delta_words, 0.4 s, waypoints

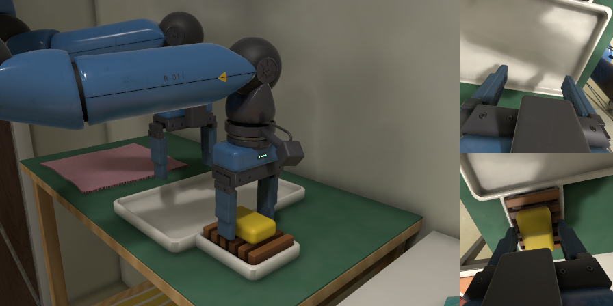R 24 269 528, -2 100 3, 75 0 66, 69. L -81 232 674, 0 100 0, -75 0 -66, 94. Base. Camera 322, 0 30 95, 100 0 0

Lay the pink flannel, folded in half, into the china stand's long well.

R left 4 up 24 away 5 tipaway 0 L left 23 up 1 away 28
